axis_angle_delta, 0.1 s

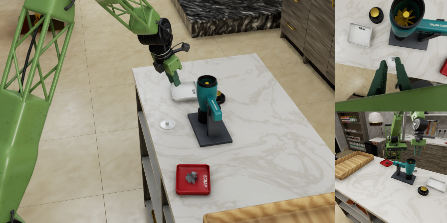R 854 138 180, 33 -5 -94, -16 -99 -1, 21. Base. Camera -140 -896 1057, 56 60 -57, 72 -69 -3

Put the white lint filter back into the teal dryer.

position: -1.4 1.2 -4.2; rotation: -0.25 -0.90 0.35 3.4
base: 0.0 0.0 0.0
